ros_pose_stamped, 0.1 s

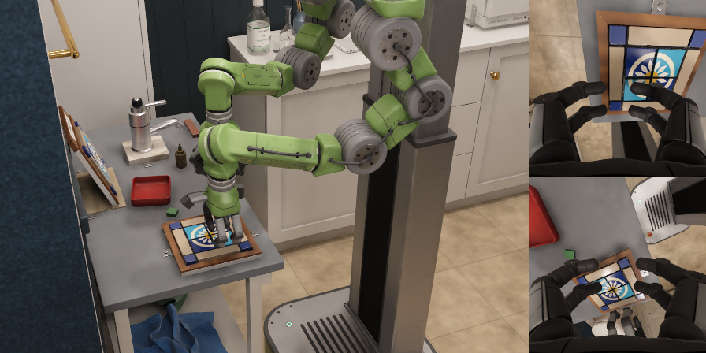R 366 -31 119, 0 0 -100, -91 41 0, 46, tips 18 -31 131, 18 31 131, -18 31 131, -18 -31 130. L 420 139 66, 0 -9 -100, 1 -100 9, 30, tips 18 23 130, 18 -23 130, -18 -22 130, -18 24 131. Base. Camera 771 1377 1049, -29 -79 -54, -94 35 -1
right_pose: {position: {x: 0.3658, y: -0.0307, z: 0.1193}, orientation: {x: -0.542, y: 0.840, z: 0.000, w: 0.000}}
right_gripper: {position: 0.0459}
right_thumb: {thumb_x: 0.0185, thumb_y: -0.0312, thumb_z: 0.1307}
right_index: {index_x: 0.0184, index_y: 0.0307, index_z: 0.1306}
right_middle: {middle_x: -0.0184, middle_y: 0.0305, middle_z: 0.1306}
right_ring: {ring_x: -0.0184, ring_y: -0.0309, ring_z: 0.1303}
left_pose: {position: {x: 0.4200, y: 0.1393, z: 0.0657}, orientation: {x: 0.999, y: 0.004, z: 0.000, w: 0.045}}
left_gripper: {position: 0.0297}
left_thumb: {thumb_x: 0.0184, thumb_y: 0.0231, thumb_z: 0.1305}
left_index: {index_x: 0.0184, index_y: -0.0226, index_z: 0.1302}
left_middle: {middle_x: -0.0184, middle_y: -0.0224, middle_z: 0.1304}
left_ring: {ring_x: -0.0184, ring_y: 0.0236, ring_z: 0.1306}
base: {forward: 0.0000, left: 0.0000, turn_left: 0.000}

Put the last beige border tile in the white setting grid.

right_pose: {position: {x: 0.3661, y: -0.0307, z: 0.1192}, orientation: {x: -0.542, y: 0.840, z: 0.000, w: 0.000}}
right_thumb: {thumb_x: 0.0184, thumb_y: -0.0311, thumb_z: 0.1307}
right_index: {index_x: 0.0184, index_y: 0.0307, index_z: 0.1305}
right_middle: {middle_x: -0.0184, middle_y: 0.0303, middle_z: 0.1301}
right_ring: {ring_x: -0.0184, ring_y: -0.0312, ring_z: 0.1304}
left_pose: {position: {x: 0.4205, y: 0.1389, z: 0.0679}, orientation: {x: 0.999, y: 0.004, z: -0.001, w: 0.045}}
left_thumb: {thumb_x: 0.0184, thumb_y: 0.0230, thumb_z: 0.1306}
left_index: {index_x: 0.0184, index_y: -0.0228, index_z: 0.1301}
left_middle: {middle_x: -0.0184, middle_y: -0.0224, middle_z: 0.1303}
left_ring: {ring_x: -0.0184, ring_y: 0.0240, ring_z: 0.1307}
base: {forward: 0.0001, left: 0.0001, turn_left: 0.000}
